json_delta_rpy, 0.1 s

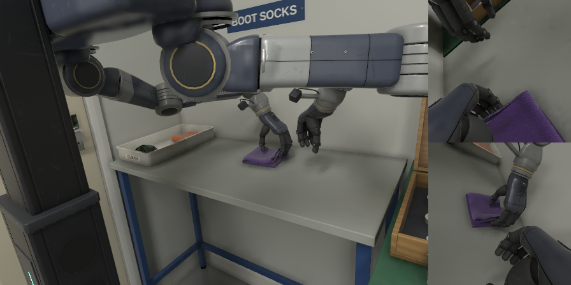R 522 -200 102, 0 1 -100, 61 79 0, 45, tips 15 17 124, 21 76 125, 4 77 125, -13 77 122, -28 79 109. L 597 -31 38, -1 18 -98, -7 98 18, 54, tips 15 -12 124, 21 -81 125, 4 -81 125, -12 -81 122, -28 -84 109. Base. Camera -247 -522 384, 71 64 -29, 64 -76 -11

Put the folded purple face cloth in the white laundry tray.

{"left": {"position": {"x": -0.1, "y": -1.9, "z": 0.1}, "rotation": {"roll": -0.7, "pitch": 0.0, "yaw": 0.0}}}
